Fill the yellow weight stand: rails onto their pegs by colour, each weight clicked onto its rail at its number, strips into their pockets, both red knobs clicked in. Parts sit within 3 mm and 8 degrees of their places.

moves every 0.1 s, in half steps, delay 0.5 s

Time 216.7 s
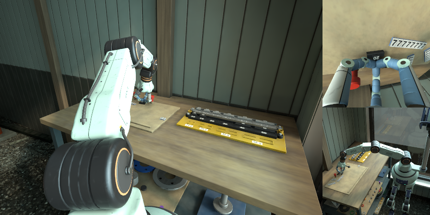C523 R475593503485594531438467571000t500492633i506503634m494504633e473515400

R490500473
R490500473
R489500471m506497496
R489500471
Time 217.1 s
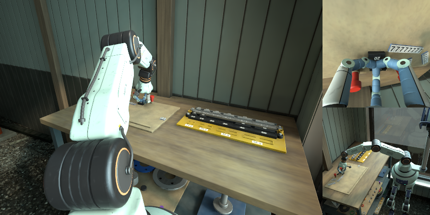C523 R473594499485594531438467572000t500493632i506504633m494504633e471510397

R490500473
R490500473
R489500471
R490498473i494496496m506496496
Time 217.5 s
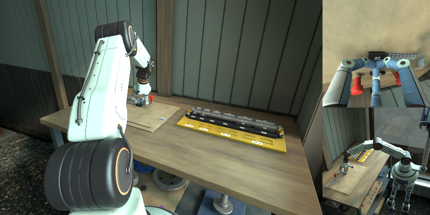C523 R471593493485594531438467571000t500493633i506504634m494504633e469504393

R490500473t500504497i493495494m507496495
R490500473t500503498i494496496m506497496
R491498474
R494484482t500504498i494496496m506497496
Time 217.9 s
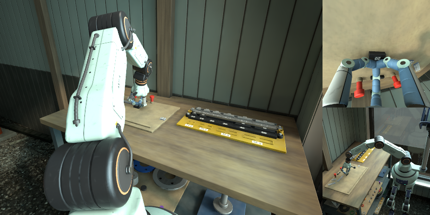C523 R469593486485594531438467571000t500493633i506504634m494504633e467498389

R495470486
R494470482i494496495
R492478479t500504497i493496494m507496495
R494488485t500505496i492495493m508495494
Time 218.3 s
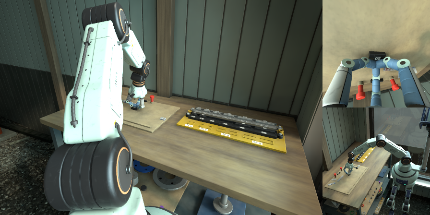C523 R467593480485594531438467571000t500493633i506503634m494503633e465494385

hold
Rt500501498i496498496m503498496
Rt500492499i505503498m495503498
Rt500487501i512507499m489507499
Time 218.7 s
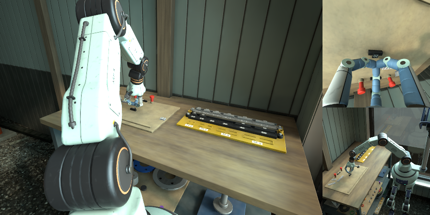C523 R465588476485594531438467571000t500493633i506503634m494504633e464489381

Rt500488502m489507501
Rt500493501
hold
Rm498501500
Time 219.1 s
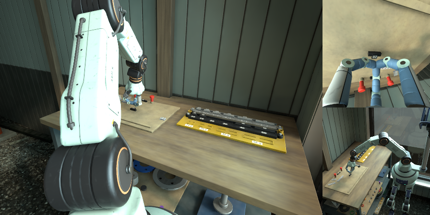C523 R465587474485594531438467571000t500493632i506503633m494503633e463488379

hold
hold
hold
hold
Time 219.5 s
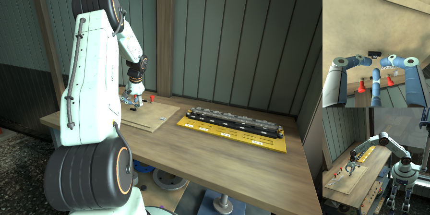C523 R465587474485594531438467571022t500480633i517509632m484510633e463488379

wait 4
R498496501498508504500
R498492501496516511500t500499500i501501500
R497496502491528519500
R496504505486538525500
R494508505484544529500
R494508505483548530500
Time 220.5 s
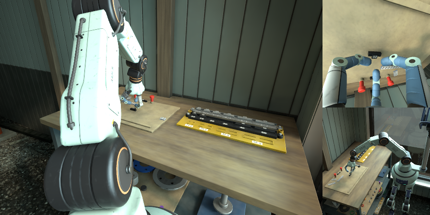C523 R465587474485594530439467572025t500479633i518510632m482511633e463488379

R494506505481546529500
R495506504482538526500
R497506502484528519500
R497504502490520513500
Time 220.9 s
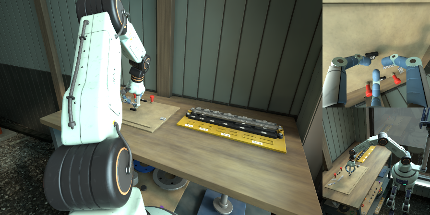C523 R464586475479594528459466585027t500479633i519511633m482511633e465489381

hold
hold
R500500500500500500500
hold
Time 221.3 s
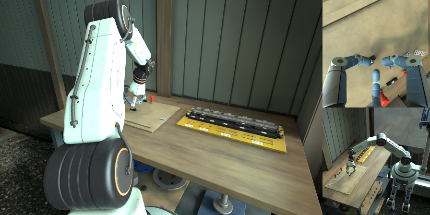C523 R462588476466591523500475597027t500478633i519511633m482511633e467492384

hold
R502516499501502502500
R502530499
R502532499
R499524498
R500514500
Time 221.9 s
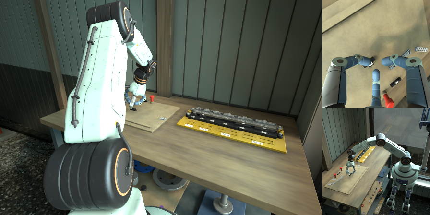C523 R461588476464591522507479598027t500478633i519511633m482511633e468494386

R500504500
hold
Rm499500500
Rt500505500i496498500m504498500
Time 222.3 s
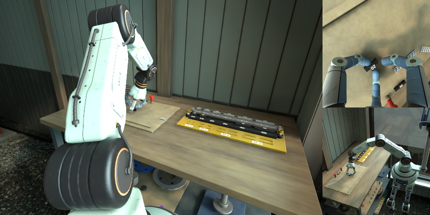C523 R462594476464590523508479597027t500478633i519511633m482511633e469495387

hold
Ri496497500
Rt500499500i496497500m501499500
Ri496497500m499500500
Ri496498500
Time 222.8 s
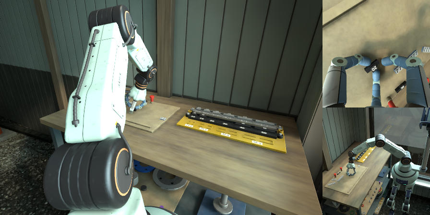C523 R462594476464590523508479597027t500479632i519511633m482511632e469496387

Ri495498500
Rt500501500i498499498m502498499
R500498500m503498499
R500480500t500502500i498499498
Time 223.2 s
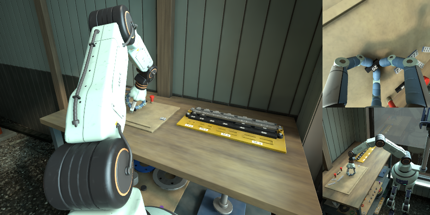C523 R462595476464590523508479597019t500483632i515508633m485510633e469496387

R504458499
R530446490t500502499
R559444479
R587462470500498500500
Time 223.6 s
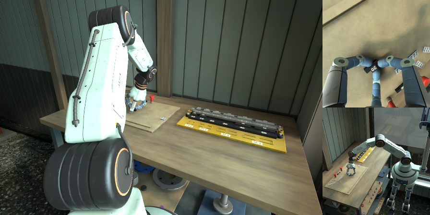C523 R462595476464590523508479597016t500482632i511506633m485509632e469496387

R605484464
R613498461500498500500
R615500460
R613500458499496498500
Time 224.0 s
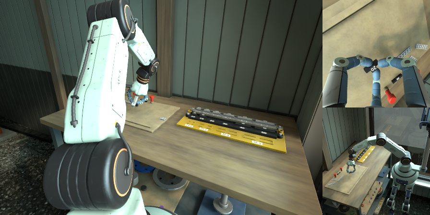C523 R466585474464590523508478597016t500482632i511506632m485509632e470492384

R612500460
R613502461
R615502460500498500500
R613500458500496500500
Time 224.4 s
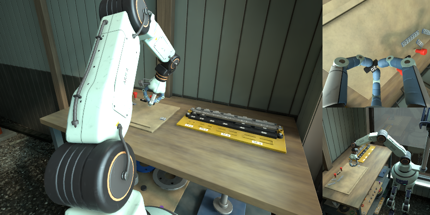C523 R486582467464590523507478597016t500482632i511506632m485509632e479489380

R613500461
R615500460499498498500
R612502460
R604504463500498500500
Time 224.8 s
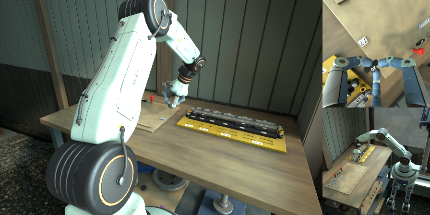C523 R515582458463590522505478597016t500482632i511506632m485509632e491490379

R591510468500498500500
R566518478i499499500
R539522489
R516516495
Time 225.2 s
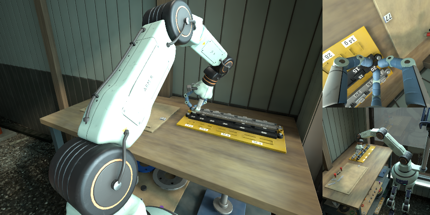C523 R541582449463591521503478598016t500482632i511506632m485509632e506494377

hold
R499500498
hold
R500500500
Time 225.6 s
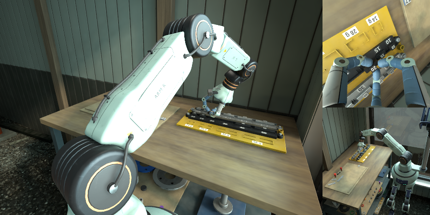C523 R558585443462590521502478598016t500482632i511506633m485509632e519502375

hold
hold
R500506503494502502500
R501512504488502504500
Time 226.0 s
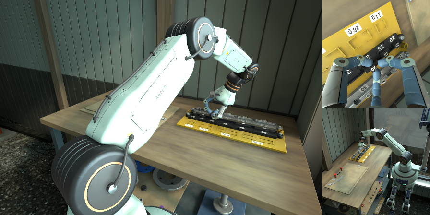C523 R559586442463591521502479598016t500482632i511506633m486509632e520503376

R502516503492502503500
R501516502
R500514500
R500512500
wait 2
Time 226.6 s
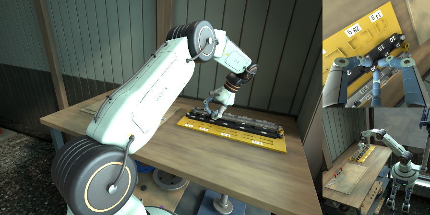C523 R559588443462591517503483599016t500482632i511506633m486509632e521506377

hold
hold
hold
R500502500498500501500i499500500m501499500
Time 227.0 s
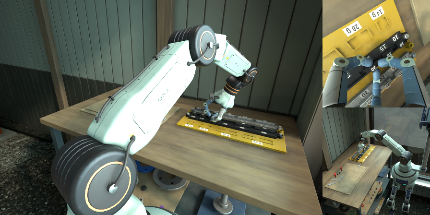C523 R560591443461591517504484599016t500482632i511506633m486509632e522507378

Rt500501500i499500500m501500500
Rt500498500i502501500m498501500
Rt500495500i504502500m496502500
hold
Rt500498500m498501500
Ri505503500
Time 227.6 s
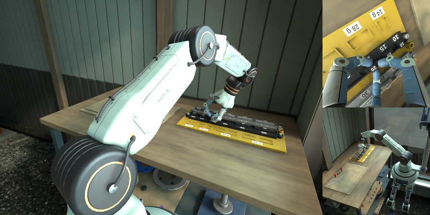C523 R560591443461591516504484599016t500482632i511506633m485509632e522508378

hold
R500492500
R500476500499500498500m499499500
R502472499497500492500
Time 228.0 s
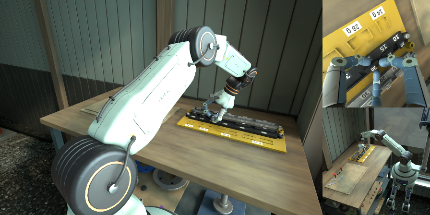C523 R560591443461591516504484599024t500478632i514508633m482511632e522508378

R502482499491500482500
R502494499487500472500t500505500i496498500m504498500
R503498498485500466500
R505498496485500466500i496498500m504498500
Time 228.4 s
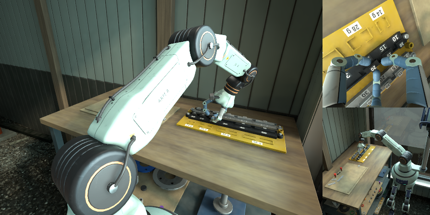C523 R560590443461591516504484599027t500478632i519510632m482511632e522508378

R503498498487500470500t500504500i496498500m504498500
R502500499489500476500i496498500m504498500
R502500499491500482500t500503500i496498500m504498500
R502504499494500489500t500504500i496498500m504497500
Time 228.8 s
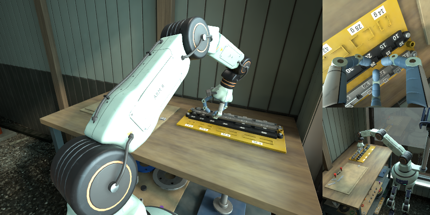C523 R561586442476597509502491600023t500481632i518510633m483510632e517503378

R500512500t500504500i496497500m504497500
R500518500t500504500i496497500m504497500
R500518500t500504500i495497500m504498500
R500516500t500504500i495498500m504498500
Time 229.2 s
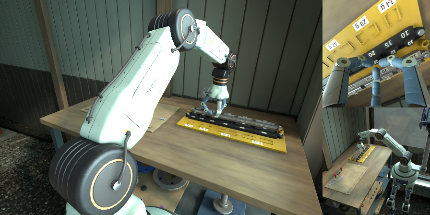C523 R562586441497600501501499600013t500485632i513507633m487507632e509498379

R500518500t500504500i496498500m504498500
R502526499t500504500
R502532499t500502499i496499498m503498498
R500536500t500504497i493497495m506496495
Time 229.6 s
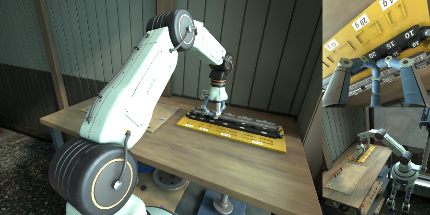C523 R562589441500600499501501600003t500490632i509504633m492504633e508498380

R500540500t500506496i490495493m509495493
R502540499
hold
Ri490496496m509495496
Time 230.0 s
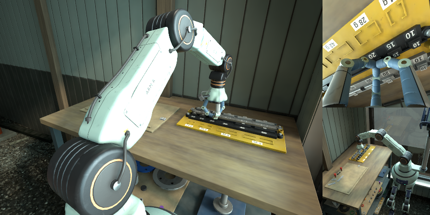C523 R562589441501600500501500600000t500492632i507503632m494504632e508499380

hold
hold
R502518499
R500496500497502502500
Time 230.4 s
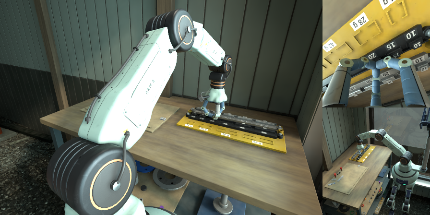C523 R562590442501600501501499600000t500492630i507503630m493503630e508499380

R492470506498516501500
R481446511500532500500
R467454517500548500500t500500498i496500497m503499497
R461482521500560500500t500490501i507506500m493505500
R461498524500564500500t500484501i514510501m486509501
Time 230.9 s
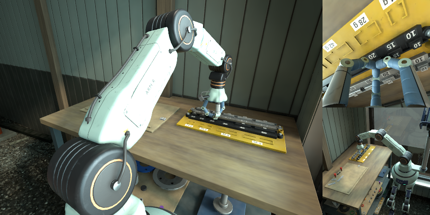C523 R562590441500600500501500600000t500493631i507502631m493503631e508499380

R459498525500566500500t500485501i514509501m486509501
R458498524500568500500i510506501
R458500524500568500500
R459502525500566500500
